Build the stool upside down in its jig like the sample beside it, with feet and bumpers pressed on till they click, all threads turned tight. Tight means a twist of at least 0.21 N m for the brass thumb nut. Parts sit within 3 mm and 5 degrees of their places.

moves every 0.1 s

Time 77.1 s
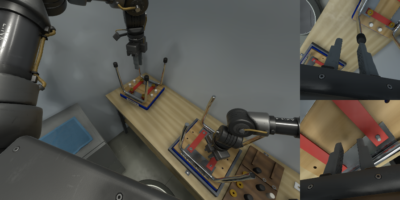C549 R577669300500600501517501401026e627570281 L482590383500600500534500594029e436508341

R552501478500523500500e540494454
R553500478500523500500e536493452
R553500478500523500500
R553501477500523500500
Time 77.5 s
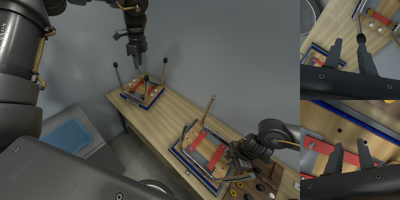C549 R599670291500600501483501401026e642568261 L482590383500600500534500594029e436508341

R554501477500523500500
R554501478500523500500
R553501478500523500500
R552501478499522500500e512492459
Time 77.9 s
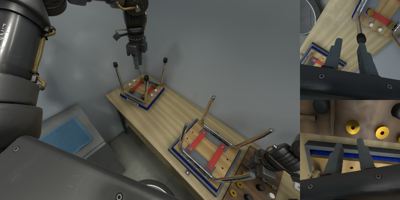C549 R622670282500600501452501412026e651566240 L482590383500600500534500594029e436508342

R549502479499521500500e508492467
R545504482500520500500
R533507486500514500500
R521508491500509499500
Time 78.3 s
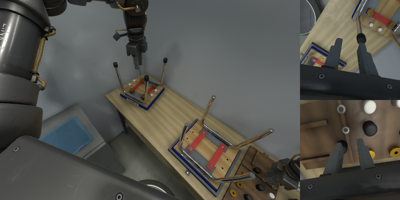C549 R640672274499600500430499429026e653564228 L482590383500600500534500594029e436508342

R510505496500504499500
R503502499
hold
hold
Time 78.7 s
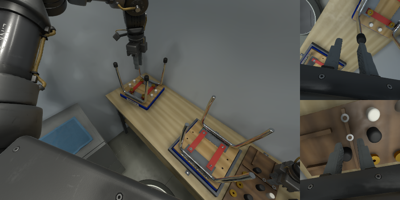C549 R642674273500600500427500431026e654564227 L482590383500600500534500594029e436508341

hold
R500505500
R500510501
R500515501
